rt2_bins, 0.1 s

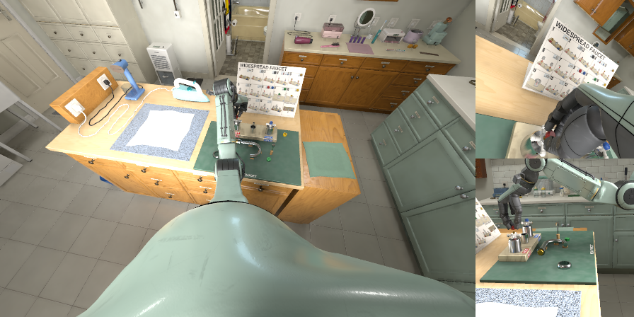R 799 -135 150, -1 0 -100, 72 -70 -1, 8, tips 19 39 149, 31 66 150, 8 67 150, -13 52 68. Camera 100 -13 762, 55 -10 -83, -18 -98 0

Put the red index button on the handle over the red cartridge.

0 128 128 128 128 128 128 255 128 128 128 128 128 128 128 128 128 128 128 128
